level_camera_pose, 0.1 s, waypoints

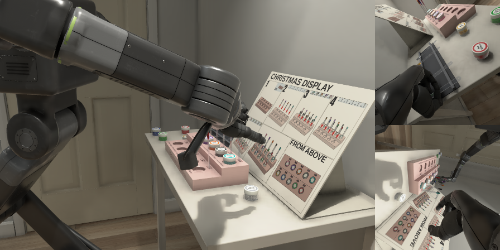R 126 189 613, 77 50 40, -47 0 88, 25, tips 15 19 125, 15 75 126, 6 43 74, -10 40 66, -21 39 59. L 121 354 1281, 1 100 -1, -26 1 96, 0, tips 17 -40 106, 19 -51 107, 7 -43 69, -10 -41 61, -21 -40 55. Base. Camera 367, 0 26 96, 100 0 0
R532547403577550540453500588025t500500500i500500500m500500500r500500500l500500500 L530589570501600499474501596000t500500500i500500500m500500500r500500500l500500500 B500500500

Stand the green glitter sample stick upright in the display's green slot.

R532547403576551540453500588026t499500500 L533589571501600500473501596000t500498499i500502499r501501500
